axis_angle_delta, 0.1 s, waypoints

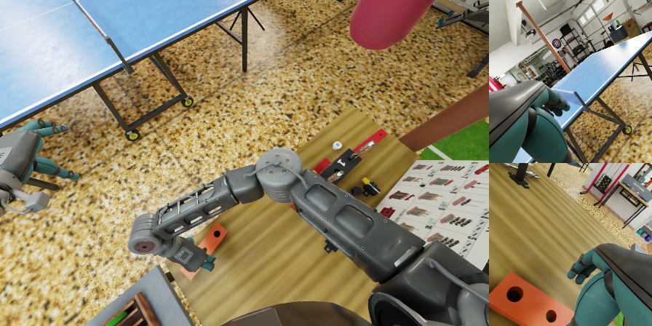R 208 137 83, 0 -1 -100, -80 -60 1, 78, tips 15 0 124, 24 93 125, 7 93 125, -10 40 66. L 499 341 367, 39 -1 -92, -92 0 -39, 96, tips 15 12 123, 21 -106 124, 4 -106 125, -13 -107 122. Base. Head -15 68. Camera 215 -15 751, 36 -10 -93, -26 -97 0

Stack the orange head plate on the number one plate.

right position: 0.1 0.3 -0.2; rotation: 0.57 -0.18 -0.80 1.0; gripper: 7.8; thumb: 0.0 0.1 0.0; index: 0.0 0.0 0.0; middle: 0.0 -0.1 0.0; ring: 0.0 0.0 -0.2
left position: 0.0 0.0 0.0; rotation: -0.39 0.49 0.78 0.5
base: 0.0 0.0 0.0
head: -0.2 0.0
